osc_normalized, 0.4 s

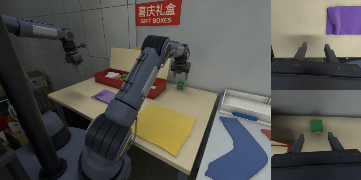R 733 -299 104, 49 -2 -87, -4 -100 0, 65. L 399 269 170, 14 -3 -99, -25 -97 0, 48. Base. Camera -175 -413 433, 80 41 -44, 44 -90 -3

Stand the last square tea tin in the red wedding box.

[0.076, -0.001, -0.023, 0.010, -0.014, -0.023, -0.18, 0.000, 0.000, 0.000, 0.000, 0.000, 0.000, 0.13, 0.000, 0.000, 0.000]
